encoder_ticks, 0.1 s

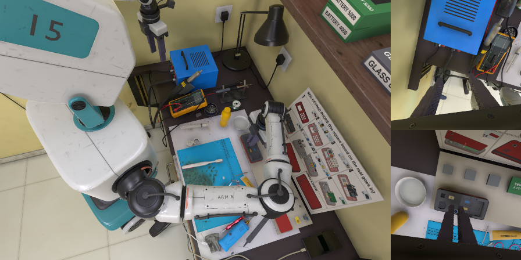R joints 89 44 -96 84 91 -84 61, 520 -265 61, -3 0 -100, -35 -93 1, 9. L joints 126 53 -109 106 113 -94 50, 423 259 250, 0 0 -100, 0 -100 0, 60. Torso joints 303. Base. Camera 82 -364 898, 31 33 -89, 75 -66 2
3056,2549,952,3003,3084,1094,2737,9,3483,2648,805,3252,3334,978,2619,60,303,0,0,2048

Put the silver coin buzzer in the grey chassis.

3044,2527,941,2989,3086,1118,2796,8,3482,2648,805,3252,3334,978,2619,60,303,0,0,2048
